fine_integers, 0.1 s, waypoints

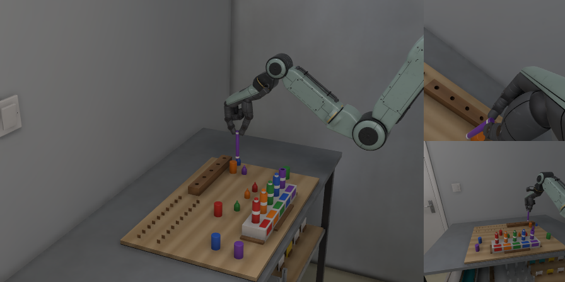R 665 125 198, 1 0 -100, 98 20 1, 0, tips 19 43 148, 22 69 150, 8 53 78, -14 50 70. Base. Camera -293 1582 899, 54 -74 -39, -81 -59 0
66461,12505,19777,19828,24251,141,0,1943,4312,14820,2187,6909,15005,821,5275,7778,-1371,4974,6984,0,0,0

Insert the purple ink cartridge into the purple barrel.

61462,12559,20777,19921,24303,13,0,2129,5426,14489,2339,5789,14639,818,5353,7634,-1371,5038,6823,-15,0,1
